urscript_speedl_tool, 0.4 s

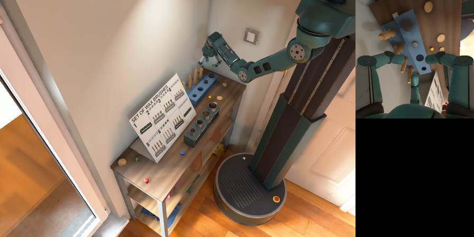R 197 1030 1292, 0 100 0, 11 0 -99, 49, tips 0 -33 138, 29 16 138, -28 16 137. Base. Camera 1233, 1 77 64, 100 -1 0

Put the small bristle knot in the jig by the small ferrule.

speedl(in_tool([0.000, -0.001, 0.083, 0.00, 0.00, 0.00]), a=5)
rq_move(170)
set_thumb([0.000, 0.000, 0.000])
set_index([0.000, 0.000, 0.000])
set_middle([0.000, 0.000, 0.000])
set_base([0.000, 0.000, 0.000])
